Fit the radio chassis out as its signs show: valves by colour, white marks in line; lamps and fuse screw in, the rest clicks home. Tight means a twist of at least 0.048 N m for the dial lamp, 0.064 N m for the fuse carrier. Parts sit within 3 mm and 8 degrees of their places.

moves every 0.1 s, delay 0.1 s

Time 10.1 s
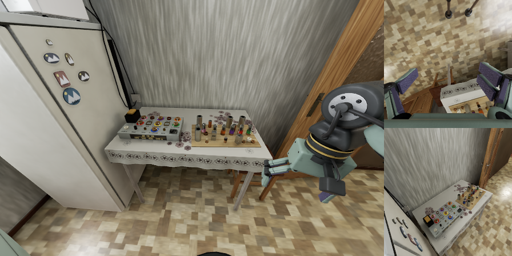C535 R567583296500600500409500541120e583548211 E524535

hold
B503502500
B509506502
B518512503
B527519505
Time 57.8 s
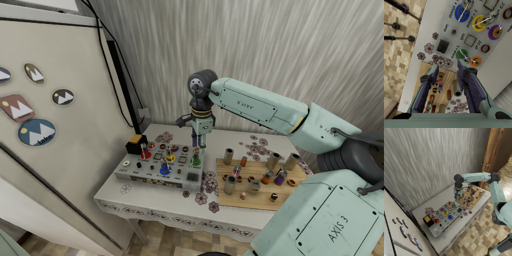C535 R508589343500600500474500597041e579548286 E524535

R554501497500510499500
R552503497500509500500
R553504497499509500500
R554505497499509499500
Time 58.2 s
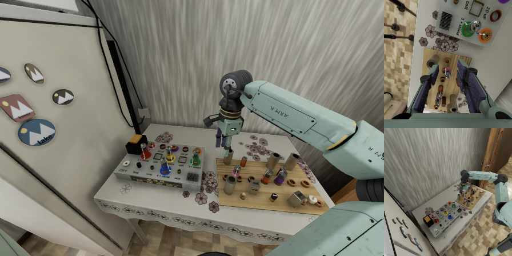C535 R531589341500600501488499599041e587552272 E524535

R552507497500509499500
R552509497500509499500e506499471
R552512497500509500500e502491471
R551513497500509499500
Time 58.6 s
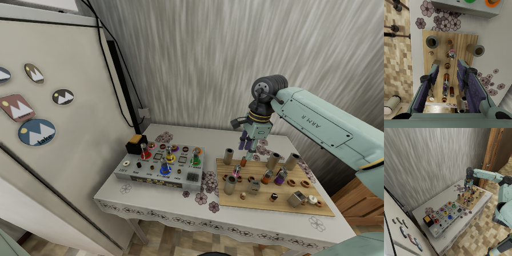C535 R557592339499600500503500600041e591555259 E524535

R549517498500509499500
R546522498500509499500
R537526498501509499500
R526527499501509499500
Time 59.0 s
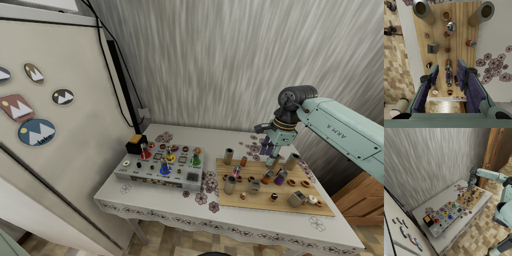C535 R579599338500600499517501599041e593557251 E524535

R515526500500509500500
R507521500500509500500
R502513500500507499500
R500506500500504499500
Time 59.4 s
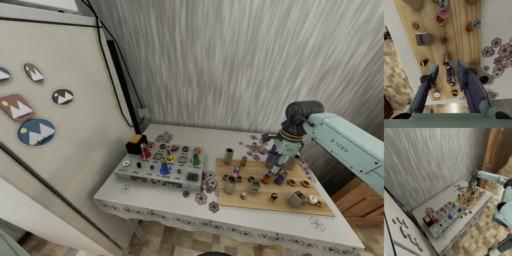C535 R587610338500600500530500595041e595562249 E524535

R499502500500502500500
hold
hold
hold
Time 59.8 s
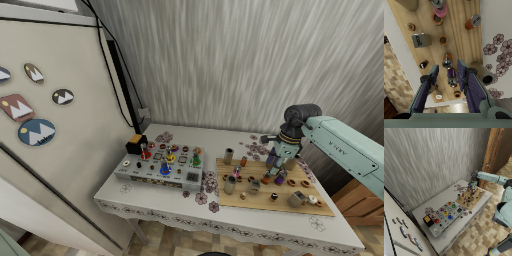C535 R587612338500600500535500594041e595563249 E524535

hold
R500505500
R500511499
R500515499
R500514499
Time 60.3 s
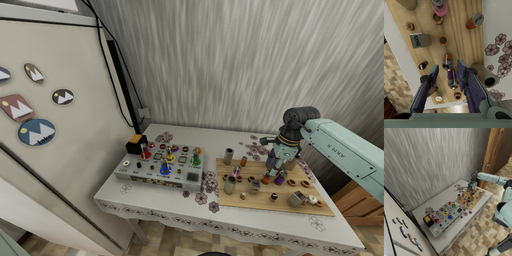C535 R587615337500600500534500594041e595564248 E524535

R500514500
R500513500
R500512500
R500509500
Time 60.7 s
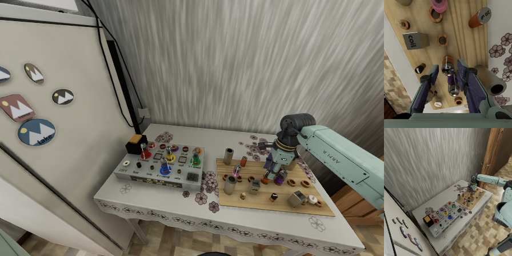C535 R587621337500600500534500594041e596567248 E524535

R500505500
hold
hold
R500500500500500500476
hold
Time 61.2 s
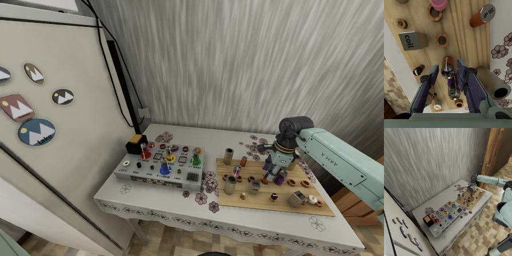C535 R587623337500600500534500594041e596568248 E524535

hold
hold
hold
hold
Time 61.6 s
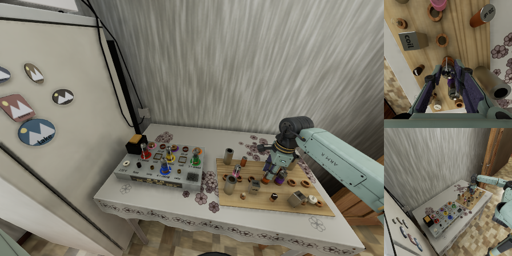C535 R587623337500600500534500594028e596568248 E524535

hold
hold
hold
hold
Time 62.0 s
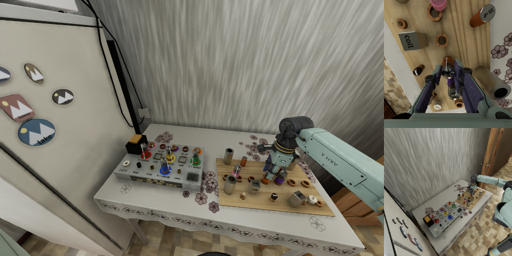C535 R587623337500600500534500594027e596568248 E524535

R500493500
R500486500
R498478501
R494472503500499500500
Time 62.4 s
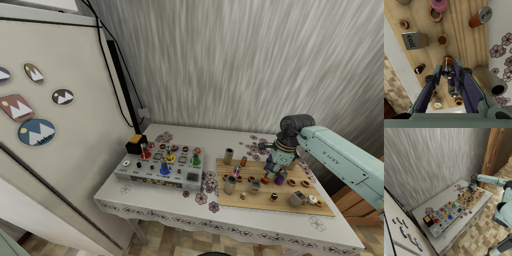C535 R587620337500600500534500594027e596567248 E524535

R486469507500495500500
R477471511500490500500
R471475514500486500500
R468480515500483500500
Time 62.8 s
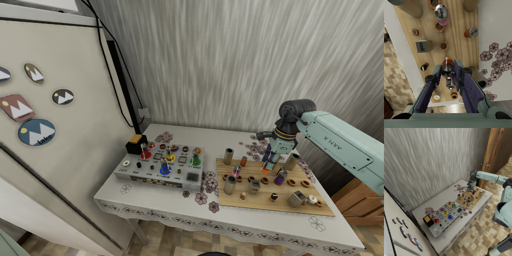C535 R581607340500600500527500596027e594560252 E524535

R466483517500481500500
R465486517500481500500
R463488518500481500500
R463490518500481500500
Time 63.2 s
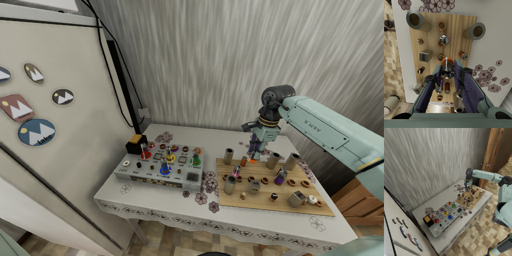C535 R566599347500600500500500600027e591557263 E524535

R463492518500481501500
R463494518500481501500
R463495518500481500500
R461496519501480500500
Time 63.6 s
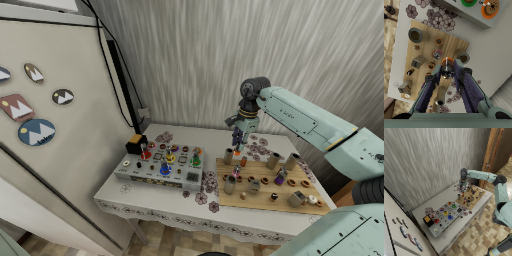C535 R550596355500600500472500596027e587555276 E524535

R463498518501481500500
R463499518500482500500
R462501519500481500500
R463502518500481500500
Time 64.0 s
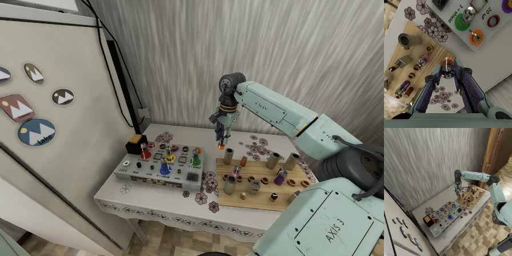C535 R533595364500600500445500584027e580555290 E524535

R462504518500481501500
R464507517501481501500
R466512516501481500500
R470515515501481500500
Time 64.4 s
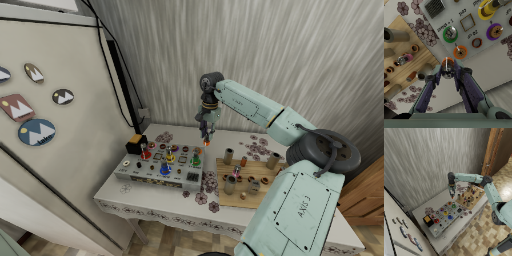C535 R517596372500600500423500564027e571556302 E524535

R480517510500484500500
R491517505500487500500
R497512501501491501500
R499506500501495501500
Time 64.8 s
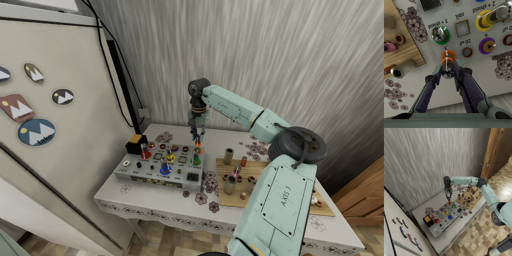C535 R508604376500600500410501544027e566561309 E524535

R500502500500498500500
hold
hold
hold
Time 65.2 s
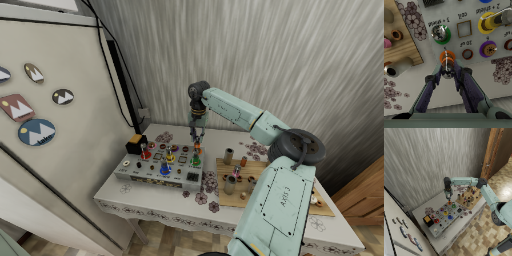C535 R508605376500600500408500539027e566562309 E524535

hold
R501503499500501500500
R501507498
R501510498500501500500
R501510500
R500510500
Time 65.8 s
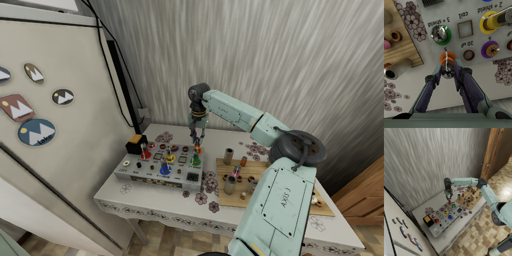C535 R508608376500600500409500540027e567563309 E524535

R500510500
R500511500
R500514500
R500515500
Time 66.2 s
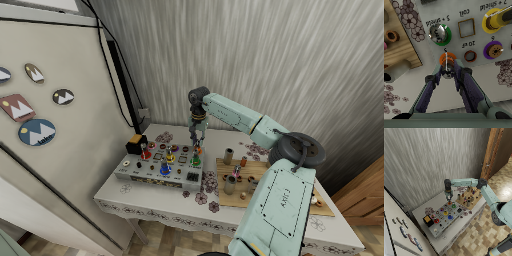C535 R508611376500600501409500540027e568565309 E524535

hold
hold
R500507500
R500501500499500500510
R500500500499500500509
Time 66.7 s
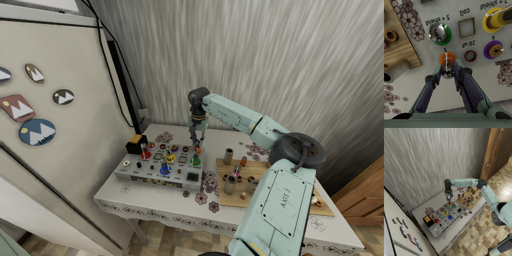C535 R508611376500600501409500540027e568565309 E524535

hold
hold
hold
hold
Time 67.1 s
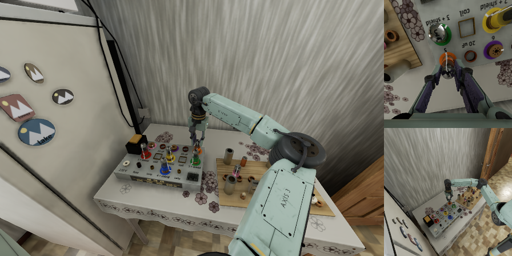C535 R508611376500600501409500540032e568564309 E524535

R500499500
R501493500
R501486500
R501478499
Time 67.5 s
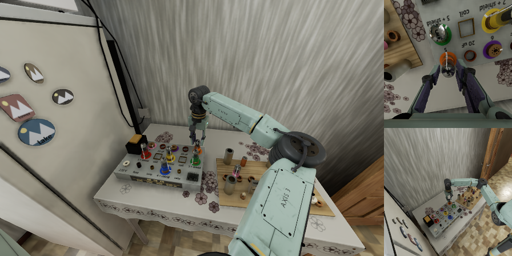C535 R509609376500600500409500541036e567564309 E524535

R504472497500500500505
R515469493500501500500
R528470488500503500500
R538476483500504500500
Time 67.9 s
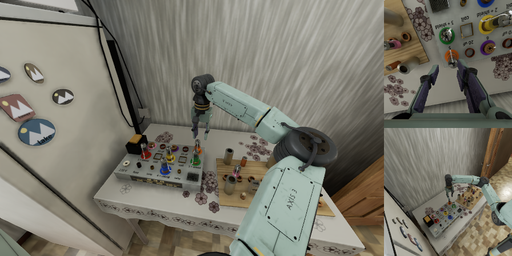C535 R513597374500600500409500542041e568558307 E524535

R543482481499503500500
R545488480499503500500e522489466
R546492480500503500500e521484461
R548494479500504500500
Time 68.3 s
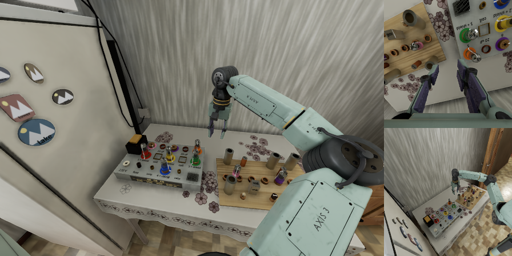C535 R532590365500600500411500546041e577554294 E524535

R548496479499504500500
R548499479499503500500
R547501479500503499500
R546503480500503499500
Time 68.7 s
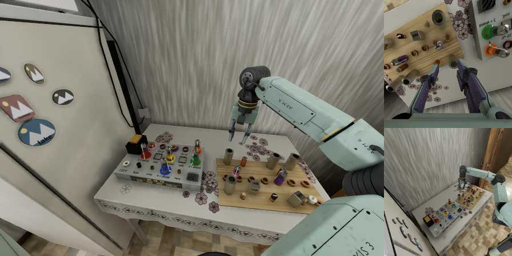C535 R553589355500600500414499551041e586553278 E524535

R547504480499503500500e509496466
R547506480499503500500e506491465
R546508479500504500500e507499468
R547512479500504499500
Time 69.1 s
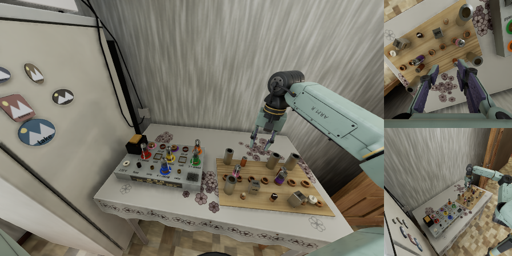C535 R573590346500600500416500555041e590553263 E524535

R546515480500503499500
R543519481500503500500
R541523482500504500500
R533527486500503499500
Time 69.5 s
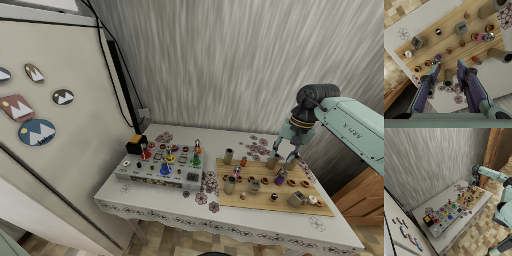C535 R593598337500600500419499559041e594558251 E524535

R522528490500503499500
R512525494500503500500
R505520498500503500500
R501513500500504500500
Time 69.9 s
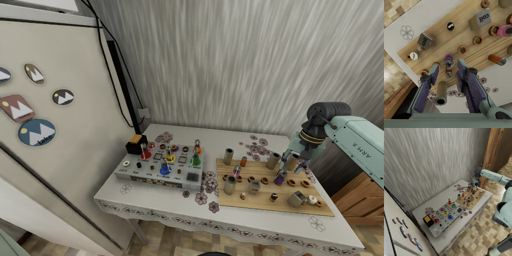C535 R601608334500600500422500562041e595564245 E524535

R500507500500504499500
hold
hold
hold
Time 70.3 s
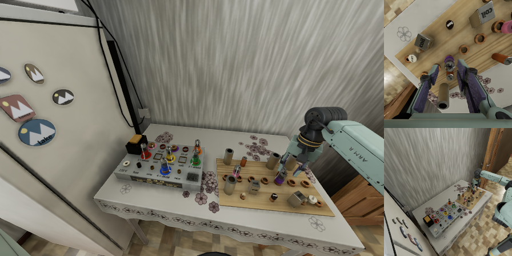C535 R601612334500600500425500566041e596566244 E524535

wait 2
R501496502500501501500
R501493505500502501500
R501497506500503500500
R501503505
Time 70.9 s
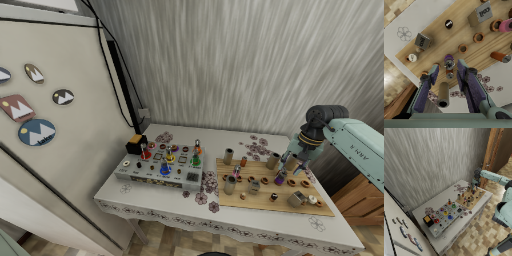C535 R601611334500600500426499567041e595565246 E524535

R501505503500502500500
R501504501500503500500
hold
hold
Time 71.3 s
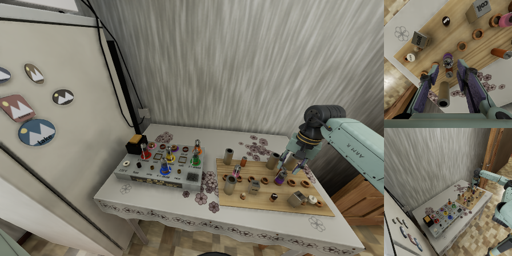C535 R602612336500600500429500570041e596566247 E524535

hold
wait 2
R499506500
R499512500
R499515500
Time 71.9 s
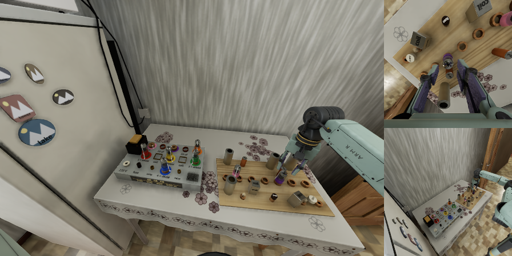C535 R602613336500600500429500570041e596566247 E524535

R500515500
R500514499
R500514500
R500512500
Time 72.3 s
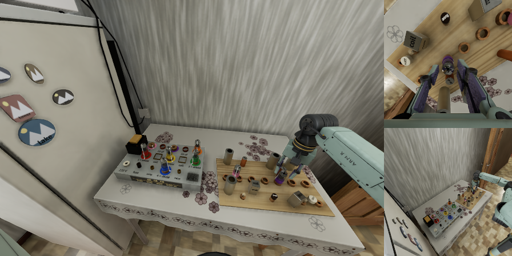C535 R602619336500600500429500570041e596569246 E524535

R500510500
R500505500
hold
R500500500500500500477
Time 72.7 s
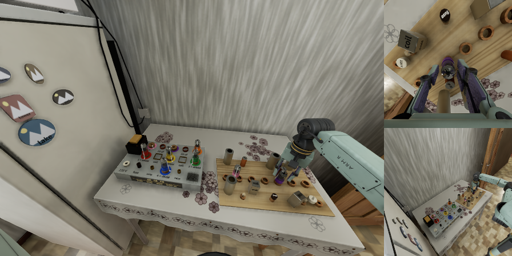C535 R602623336500600500429500570041e596571246 E524535

hold
hold
hold
hold
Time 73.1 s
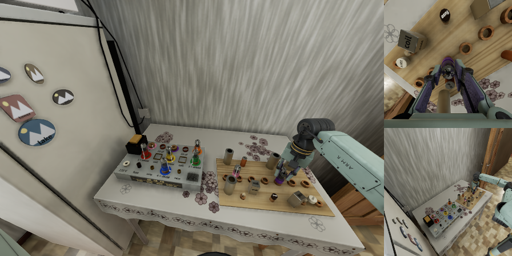C535 R602623336500600500429500570030e596571246 E524535

hold
hold
hold
hold
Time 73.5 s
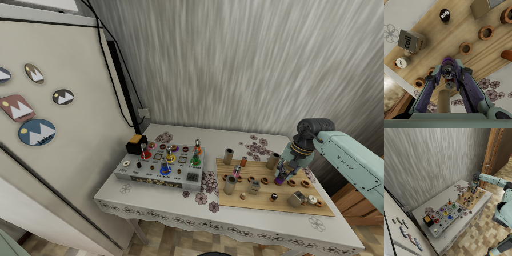C535 R602623336500600500429500570027e596571246 E524535

hold
R500493500
R499486500
R498477501
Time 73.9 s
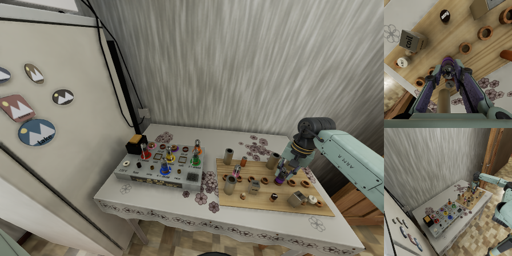C535 R602621336500600500429500570027e596571246 E524535

R495471502
R486466505499498500500
R476463508499496500500
R466466512500496500500
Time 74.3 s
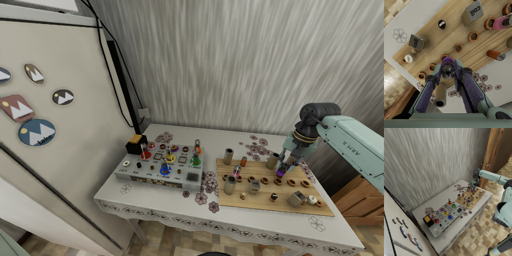C535 R597608337500600500427500569027e595565248 E524535

R460470515500496500500
R455475516500495500500
R454479516500495500500
R454483516500496501500
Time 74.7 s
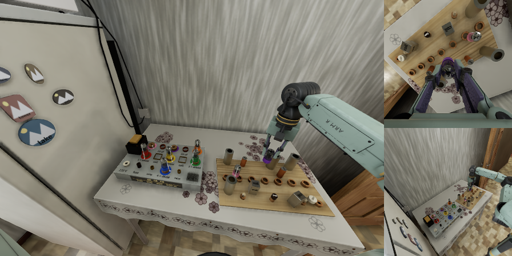C535 R580596344501600500423501564027e593557256 E524535

R451485517500496501500
R452488517500496500500
R452489517500496500500
R452491517500496501500
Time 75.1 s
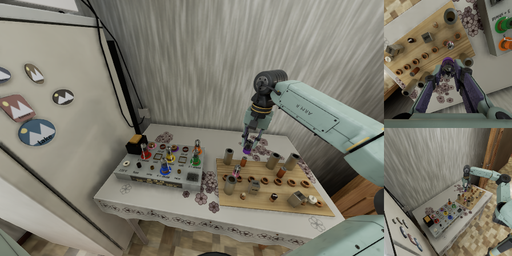C535 R558590351501600500419501559027e588552268 E524535

R450492518500495501500e483489530
R451494518500495500500
R450495517501496500500
R450497517501496501500
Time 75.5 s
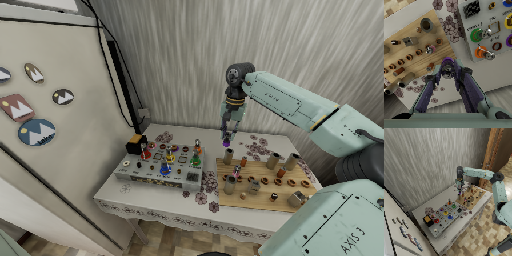C535 R537586359501600499415501553027e581547282 E524535

R451497518500496501500
R450499518500495500500
R449501518501495500500
R451502517501496500500
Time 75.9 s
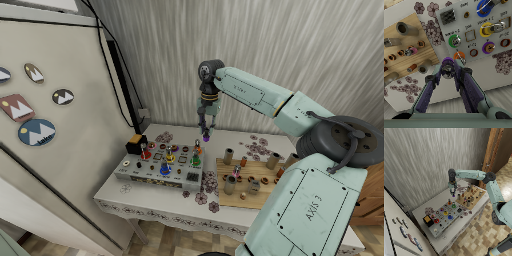C535 R515586367500600499412501547027e570545296 E524535

R452503517500496501500
R451506517500496501500
R450510518501496500500
R453515517501496500500
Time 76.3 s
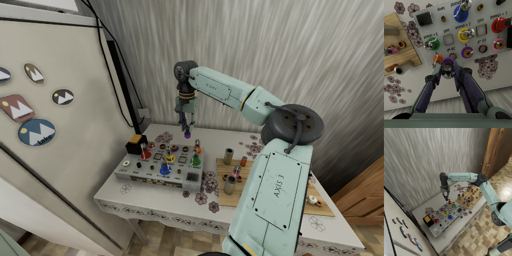C535 R493588375500600499409500542027e556545310 E524535

R456520515501495500500e468507522
R469526511501495500500e479509515
R481530507501495501500
R492528503500496501500
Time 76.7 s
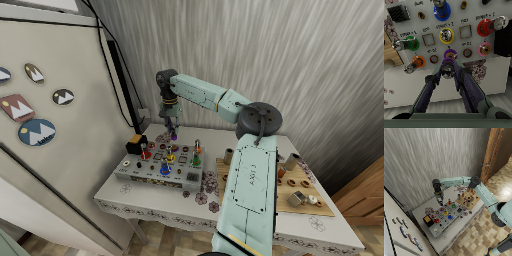C535 R477597381501600500406501535027e543548320 E524535

R499521501500496500500
R501513500500496500500
R501507500500497500500
R501502500500498500500
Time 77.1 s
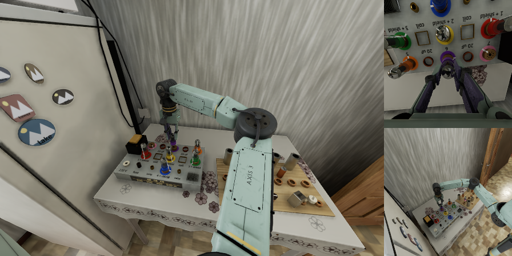C535 R476605381500600500404500530027e543553322 E524535

hold
hold
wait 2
R500503500500501500500
R500507501
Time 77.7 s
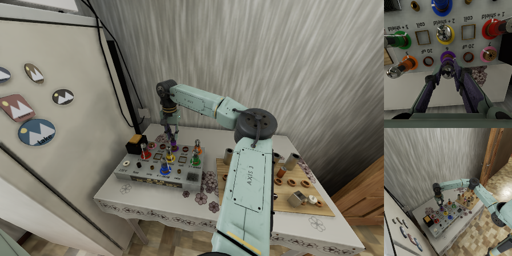C535 R476606381500600500404500528027e543554322 E524535

R500510501500501500500
R500510500
R500510499
R500510500
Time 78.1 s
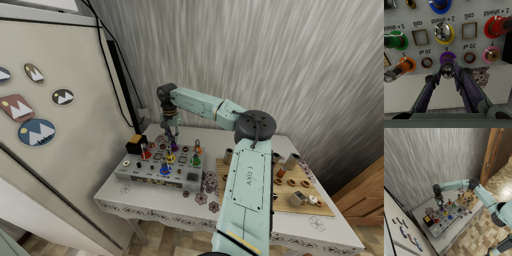C535 R476610382500600500404500530027e543555322 E524535

R500512500
R500514500
R500515500500500500500
hold
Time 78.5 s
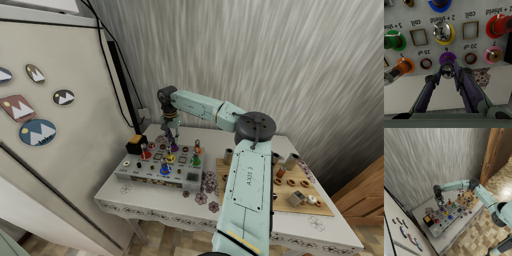C535 R476612382500600501404500530027e544557323 E524535

hold
R500507500
R500501500499500500510
R500500500499500500509
hold
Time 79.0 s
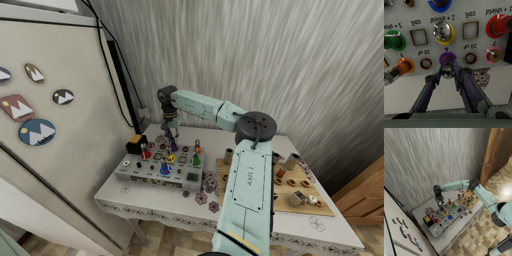C535 R476611382500600500405500530027e544556322 E524535

hold
R499498500
R500493500
R500487500
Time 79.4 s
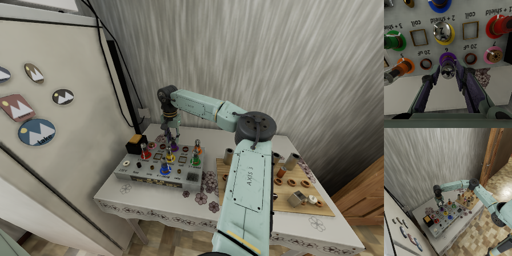C535 R476611382500600500405500530036e544556323 E524535

R501480500
R503476498500501500500
R509478495500505500500
R516482493500510500505
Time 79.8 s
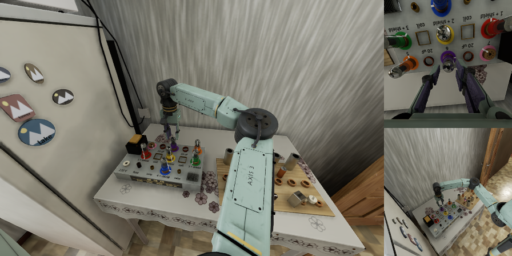C535 R476603381500600500405500530036e543553321 E524535

R521487491500514500500
R523490490500517500500
R524493489500520500500
R524495488499520500500
